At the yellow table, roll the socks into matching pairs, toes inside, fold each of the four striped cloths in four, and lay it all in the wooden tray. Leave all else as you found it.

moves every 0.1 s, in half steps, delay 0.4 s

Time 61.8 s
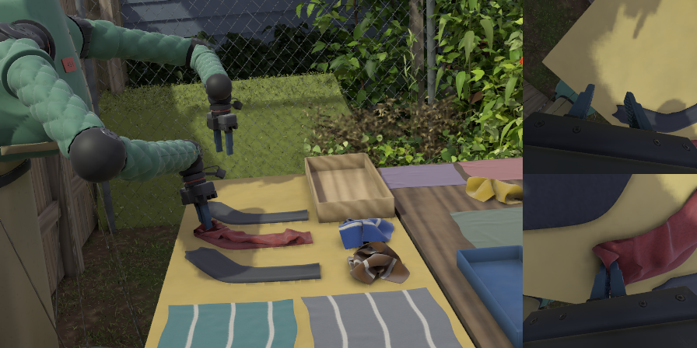C516 R448670720519596479565472429004e402584615 L458638816500600501560501420050e427566937

R499472498522498520500
R500474500522498520500
R500474500522498520500
R500474500522498520500
R499478498516498515500
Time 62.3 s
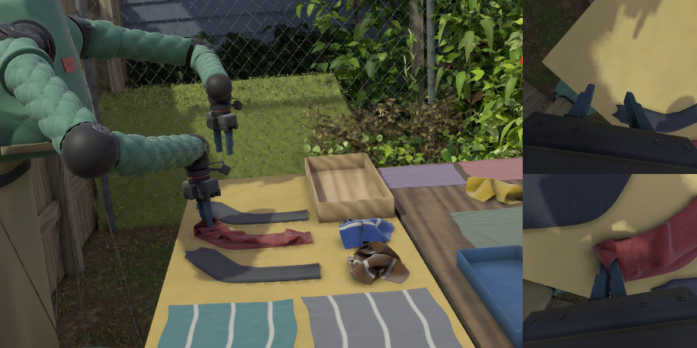C516 R448666720510599489567485427004e399581612 L458638816500600501560501420050e427566937

R497484499512498510500
R498492501507500506500
R499496503
hold
hold
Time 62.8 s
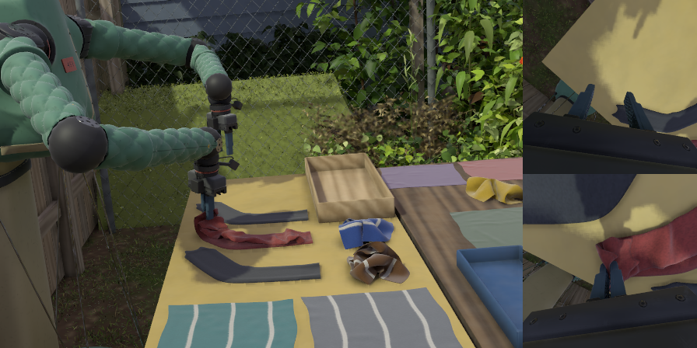C516 R448660719492599508569512428004e395576607 L458638816500600501560501420050e427566937

R501496497504498505500
R504494492510498511500
R507494489517498517500
R508494486521498522500
R510494486523496521500
R512494485523496521500
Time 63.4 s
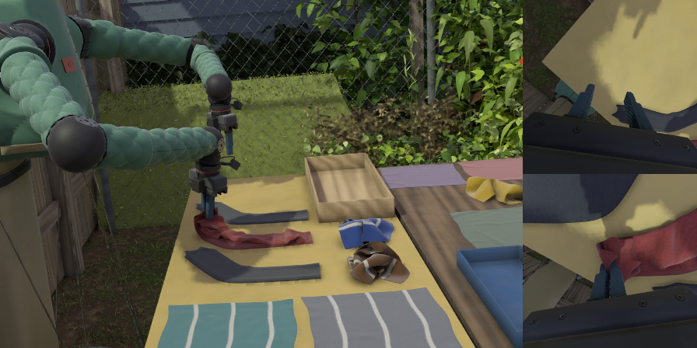C516 R448660719489599511569516429004e394575607 L458638816500600501560501420050e427566937

R512496485523498521500
R512496485524498523500
R513498484524496523500e512510508
R512500485521496522500
R513506484520496520500
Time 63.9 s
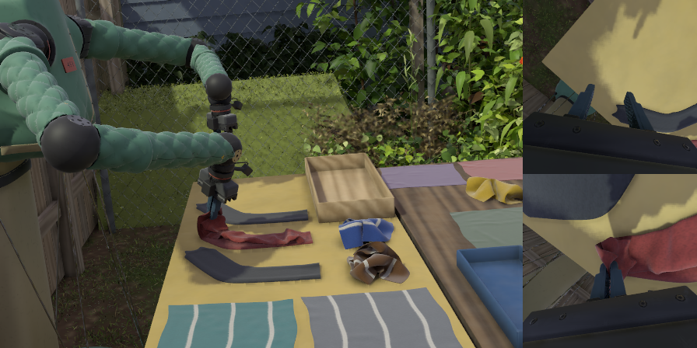C516 R451658716471592527565540436004e391575605 L458638816500600501560501420050e427566937

R513510482518496519500
R513516482518494519500
R513518482518494519500
R510516486514496516500
R507510489509498512500
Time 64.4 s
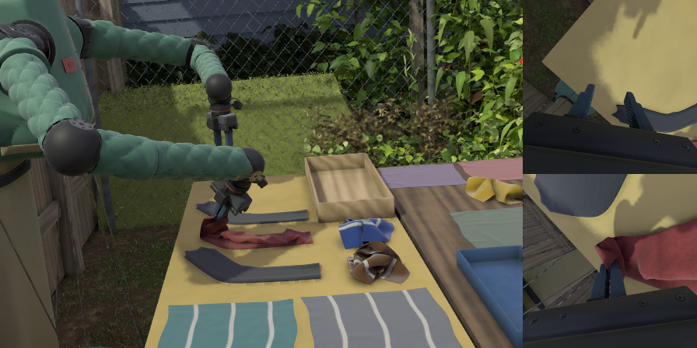C516 R455659711452576543556564448004e392577606 L458638816500600501560501420050e427566937

R501504497
hold
R496496501500500500500
hold
R498498501
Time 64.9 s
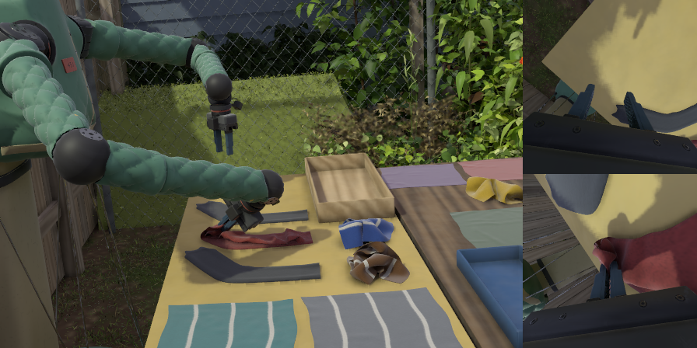C516 R459664707440562551547579460004e395583610 L458638816500600501560501420050e427566937

R500496500500500500526
R503488497
R508480493499500496500
R514474486495500491500
R517472483490500489500
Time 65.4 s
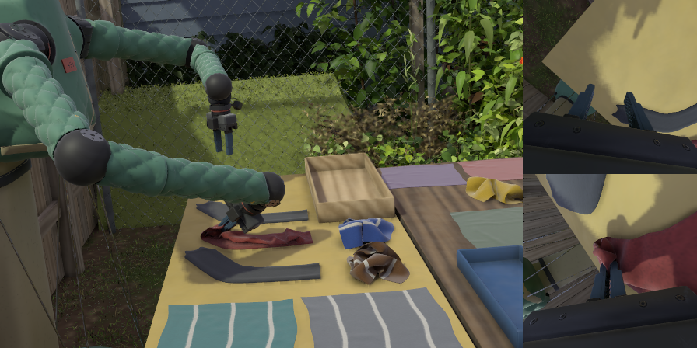C516 R459664707439561551547579460004e395583611 L458638816500600501560501420050e427566937

R514472486486500484500
R508472493482500481500
R500472500482500479500
R497474503481500477500e504472492
R498476505478500476500
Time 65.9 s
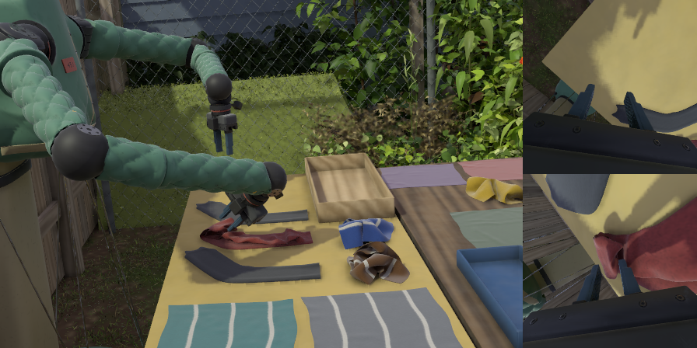C516 R462659704443567548551574456030e395580609 L458638816500600501560501420050e427566937

R497478503478500474500
R496482506478498474500
R494486507478500476500
R494490507478500476500
R492496507478500476500
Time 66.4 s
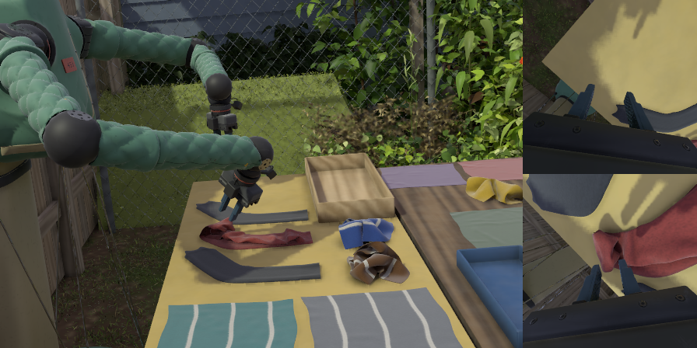C516 R463653703459585534564553445030e393572605 L458638816500600501560501420050e427566937

R491498510478500476500
R489498510478500474500
R486500514478498474500
R485502516480500475500
R484504519480500475500
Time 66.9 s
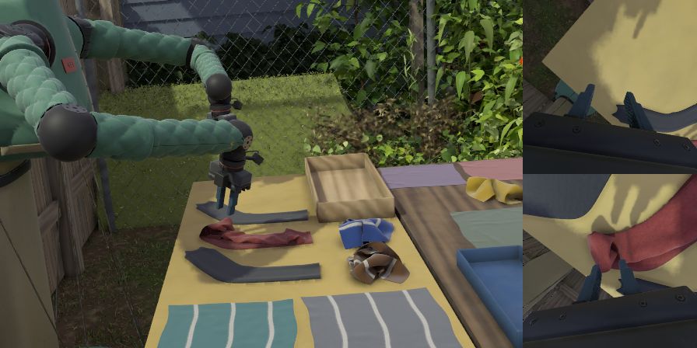C516 R461651705480597516574526437030e392568603 L458638816500600501560501420050e427566937

R484506519479500478500
R487506516483500483500e525510516
R491504510489500487500
hold
R495498504
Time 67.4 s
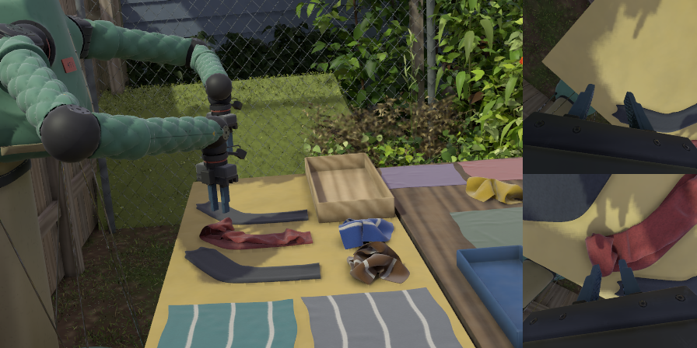C516 R458652708503600497576496436030e393569604 L458638816500600501560501420050e427566937

R496498501
hold
hold
R493502505499500498511
R486508507497502497500
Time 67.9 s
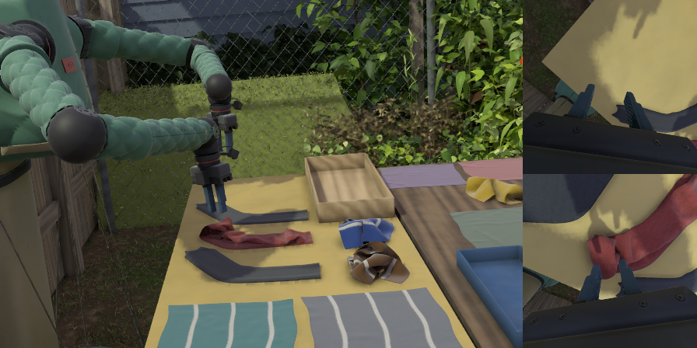C516 R457653710510599491576486436030e395570606 L458638816500600501560501420050e427566937

R481514511496504495500
R479518512493504494500
R480522510493504492500
R484524508493504492500
R491524505495504493500
R494526502
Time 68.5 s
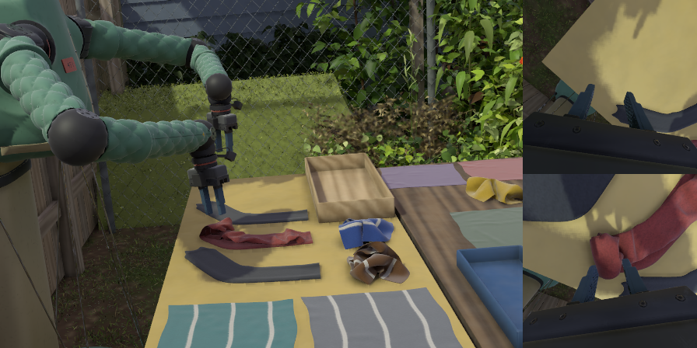C516 R454655711512599489574484435041e395572606 L458638816500600501560501420050e427566937

R497528499497502499500
R499526498
R502520499
R501514497
R499506498
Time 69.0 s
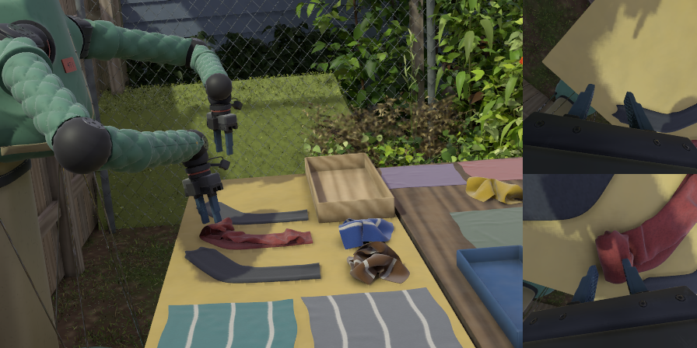C516 R451662713517597484571477434041e396577609 L458638816500600501560501420050e427566937

hold
R499498503
hold
hold
hold
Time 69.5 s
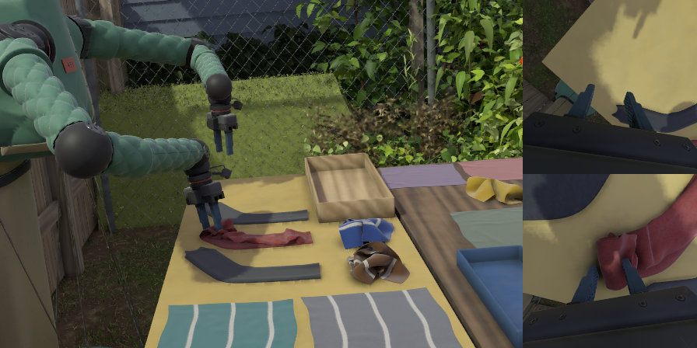C516 R452668712517597483571476434041e396580609 L458638816500600501560501420050e427566937

R498498501
R497500499
R499502498
R500502500
R500502500
R498502501
hold
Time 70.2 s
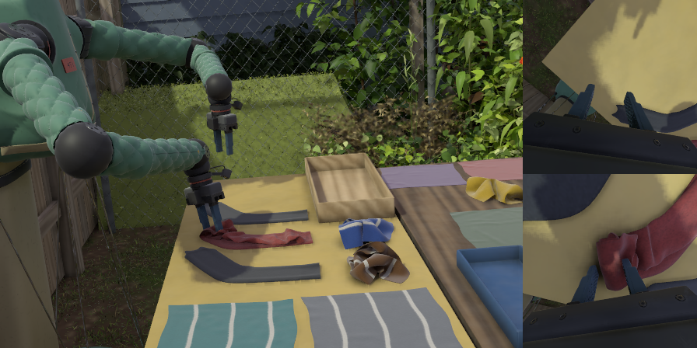C516 R452668712517597483571476434041e396580610 L458638816500600501560501420050e427566937

R498500501
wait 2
R500500500499500496460
R501502497491498488500
R503502497486498484500
R503502497
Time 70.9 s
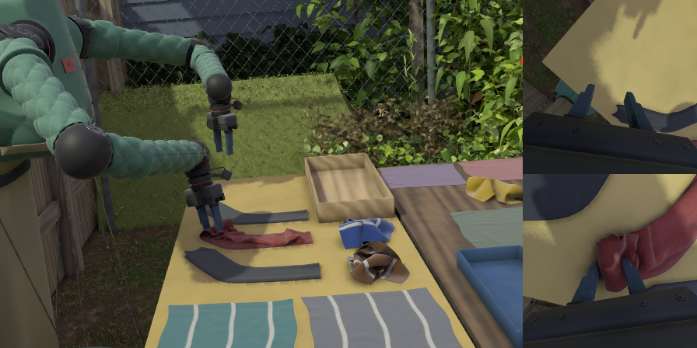C516 R452669712517597483571476434041e396580610 L458638816500600501560501420050e427566937

R498498501496500495500
hold
hold
R497502499
hold
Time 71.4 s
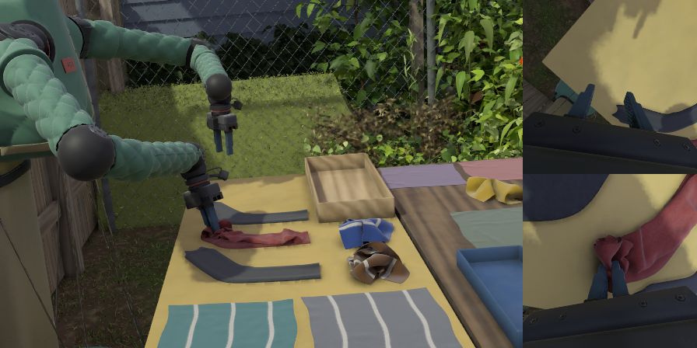C516 R453669712525594477569466436009e397582611 L458638816500600501560501420050e427566937

R497500499
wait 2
R497494499507500506500
R499486498511498513500
R500480496518498521500
R502474495522498524500
R502472495524498525500
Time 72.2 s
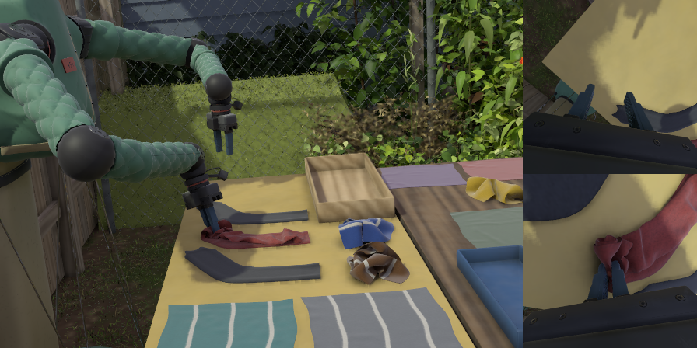C516 R453669712526594477569466436009e397582611 L458638816500600501560501420050e427566937

R502476493525496527500
R504480494523494528500
R506482493523494528500
R506484493521492528500
R505486492521492528500
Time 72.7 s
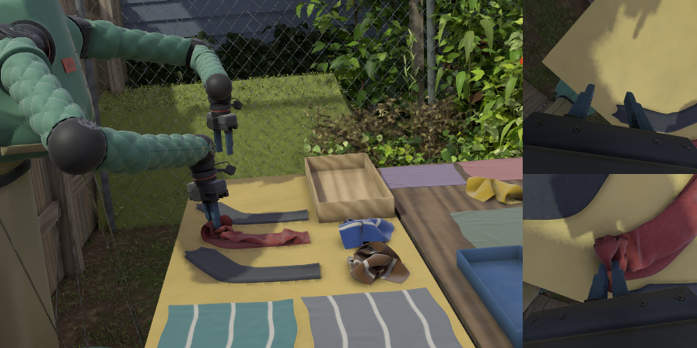C516 R453665711511599490574485434009e394576606 L458638816500600501560501420050e427566937

R505488492521492528500
R505490492520492527500
R507490491522492526500e519504512
R508490488523492528500
R508494488520490527500
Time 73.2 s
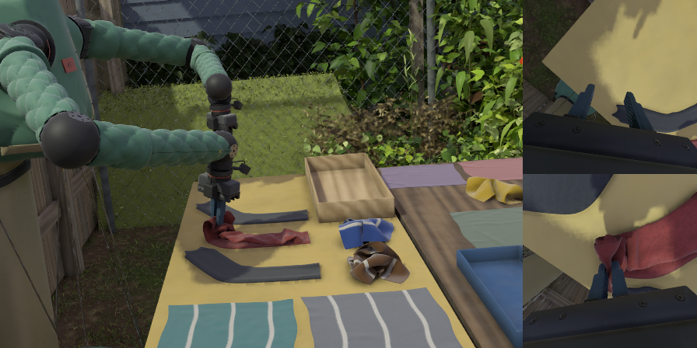C516 R455660709483598512577521440008e392572604 L458638816500600501560501420050e427566937

R508498488519490527500
R512504485517488530500
R513508482517486530500
R515514482517486528500
R515518482514488527500
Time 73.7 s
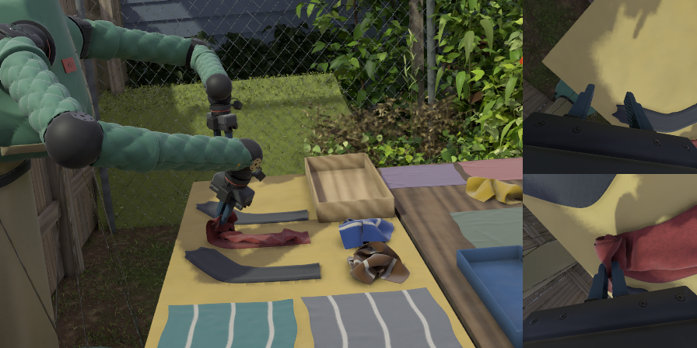C516 R458659706461588526573548451008e394573606 L458638816500600501560501420050e427566937

R513516482511490524500
R508510488508492516500
R502504495
hold
hold
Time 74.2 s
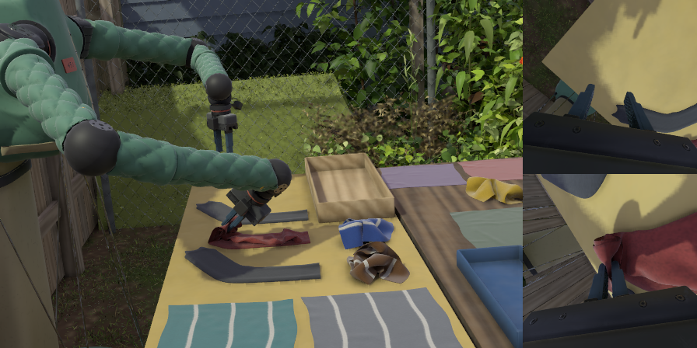C516 R462662701434567534560574469008e401580613 L458638816500600501560501420050e427566937

hold
R502490499500500500524
R509482495499500498500
R518476491497500492500e514484503
R524472489493500488500
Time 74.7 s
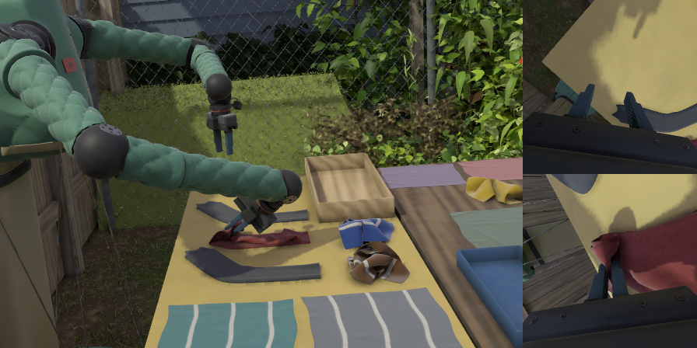C516 R463664699428561533556579474008e404582616 L458638816500600501560501420050e427566937

R520470490491500482500
R509472497490500478500
R502470499488500473500
R498470501487500471500
R494474502485500471500
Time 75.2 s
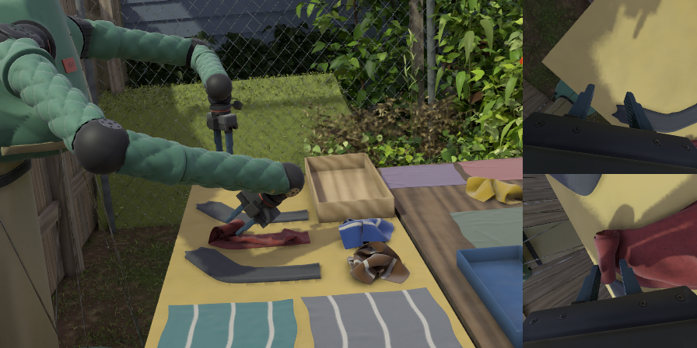C516 R467660697432565532559576472032e405579615 L458638816500600501560501420050e427566937

R495474504485500471500
R494478507487500471500
R493482505487500471500
R491488503484500470500
R491494503485500471500e490486491
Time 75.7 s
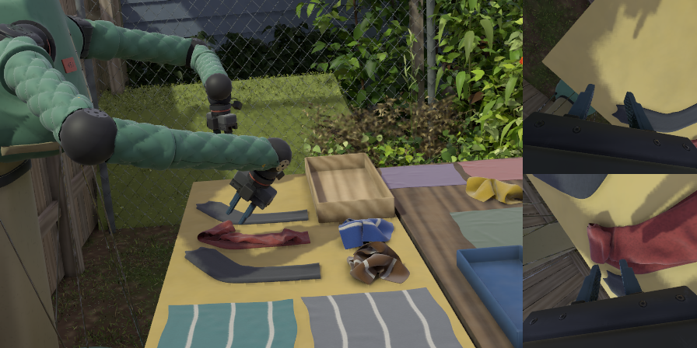C516 R468653697449583524575556465032e400572609 L458638816500600501560501420050e427566937

R489498506485500471500
R488498507487500471500
R486500507487500471500
R484502508485500471500
R480504510484500470500
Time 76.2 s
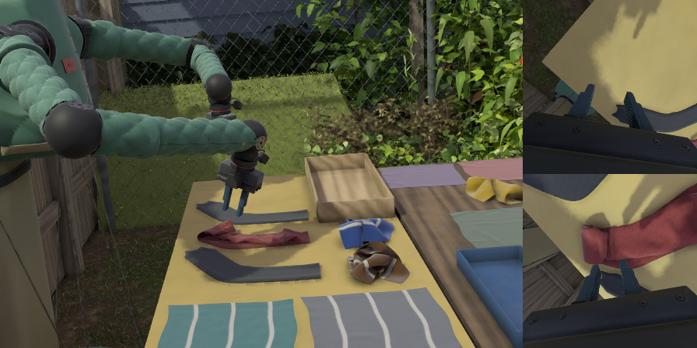C516 R467650697473595513587530460032e394567604 L458638816500600501560501420050e427566937

R480506510485500471500
R484506508490500478500
R488504507494500483500
hold
hold
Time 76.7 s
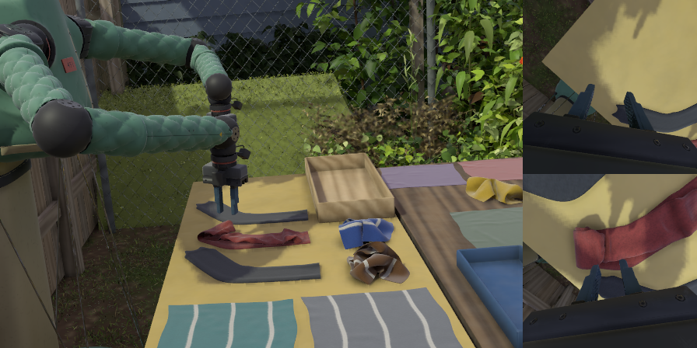C516 R463651699500600500591500458032e389566601 L458638816500600501560501420050e427566937

R499498503
hold
hold
hold
R491498505497504499509
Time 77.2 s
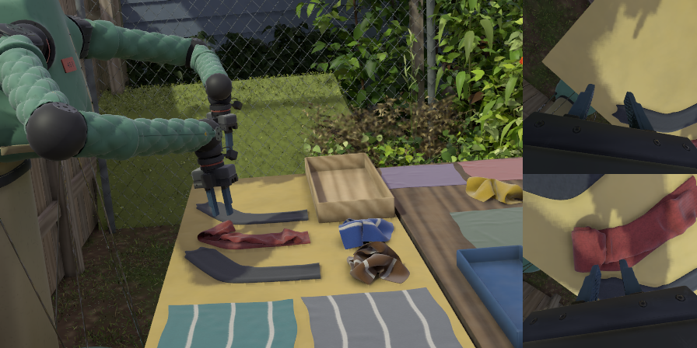C516 R461652700512599495590486458032e387567600 L458638816500600501560501420050e427566937

R483500513497510497500
R476506522496516495500
R474510522495518493500
R473512525495520493500e520520514
R475514524495520493500
R476518528496518495500
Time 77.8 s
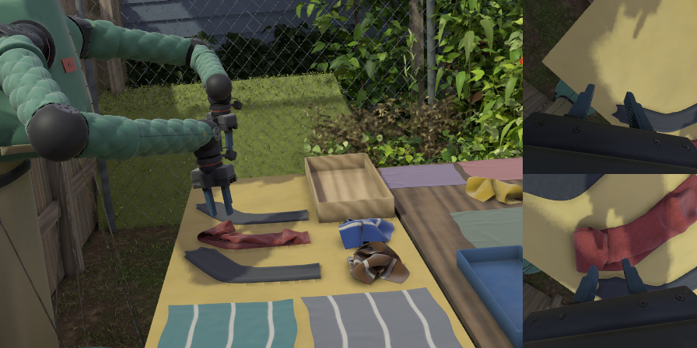C516 R459653701513599493588485455041e388568601 L458638816500600501560501420050e427566937

R478522527498516494500
R484526519499514496500
R488528513497512497500
R494532507497508499500
R498532501
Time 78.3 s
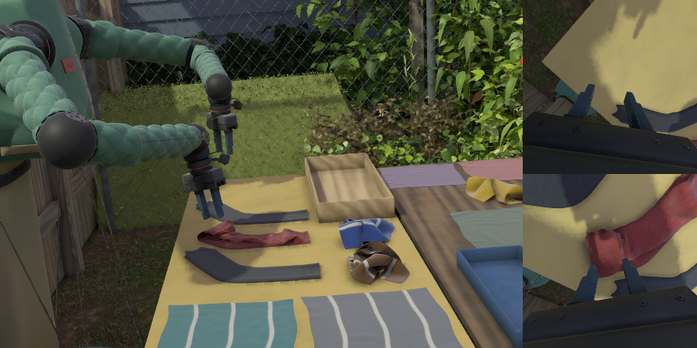C516 R454656707517598488579479443041e391573604 L458638816500600501560501420050e427566937

R501526497
R501518497
R502508499
hold
hold
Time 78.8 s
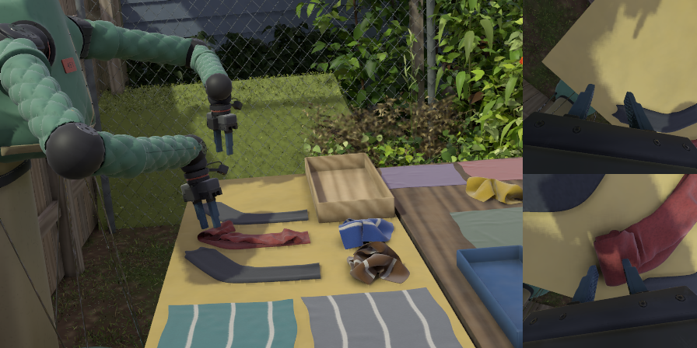C516 R451665710518597484572476435041e393579607 L458638816500600501560501420050e427566937

hold
R498498501
R498500501
R498502501
R500502500
R499502498
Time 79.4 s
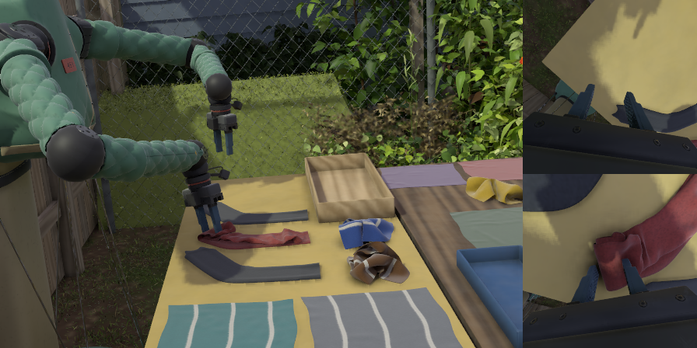C516 R451668710518597484572476435041e393581608 L458638816500600501560501420050e427566937

R499502498
hold
R498500501
hold
hold
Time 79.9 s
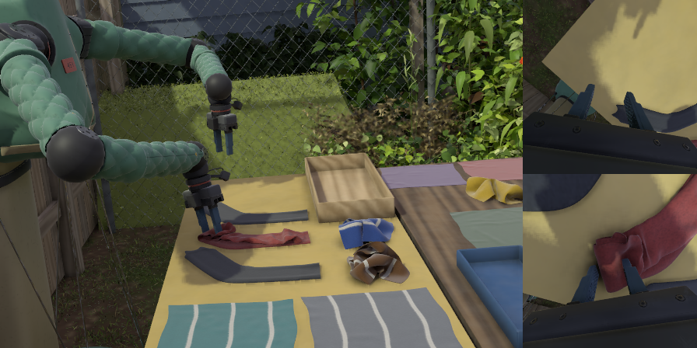C516 R452669710518597484572476435041e393581608 L458638816500600501560501420050e427566937

R500500500499500498460
R501502497490500491500
R501502497486500484500
R503502497489500487500
hold
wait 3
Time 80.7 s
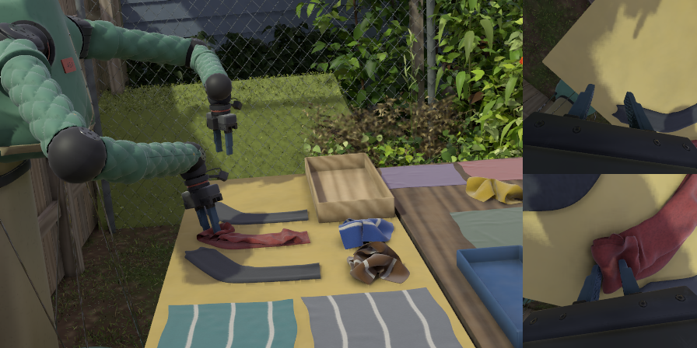C516 R452669709523595479571469437019e393582609 L458638816500600501560501420050e427566937

hold
hold
hold
R497502499
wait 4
R497494499504500505500
R499486498509498512500
R501476497516498520500
R503470497519498523500
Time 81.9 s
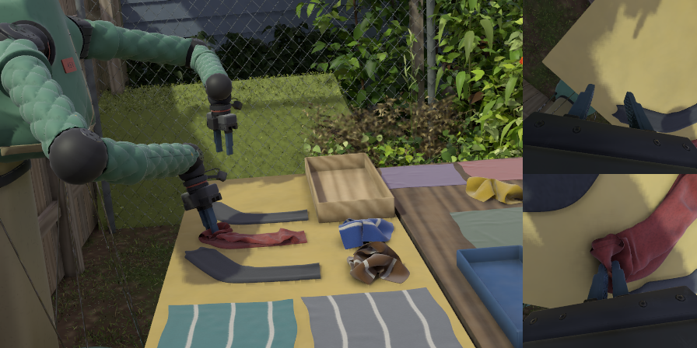C516 R452669709525594477570466437009e394583609 L458638816500600501560501420050e427566937

R503468497522496524500
R503472497522496526500
R507476495522494526500
R509478495520492527500
R509482495518492525500
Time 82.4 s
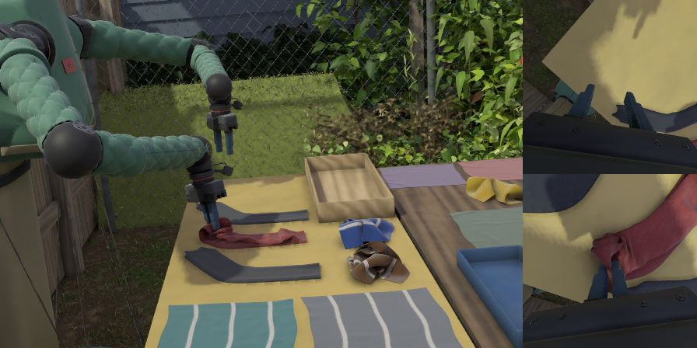C516 R453665709514598487574481436009e392578606 L458638816500600501560501420050e427566937

R509484495518490525500
R510484492520490525500
R512486491518490525500e521496509
R512488491518490525500
R514488491519490527500
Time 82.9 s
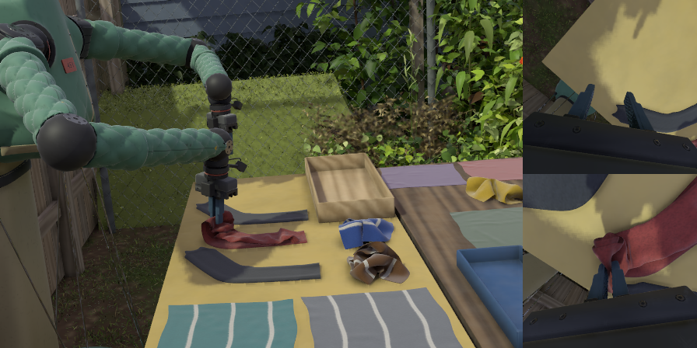C516 R455659707489599507579513440009e390573604 L458638816500600501560501420050e427566937

R514492491519490527500
R515494490518488525500
R515500488516488526500
R515506488514486527500
R517510487512486527500
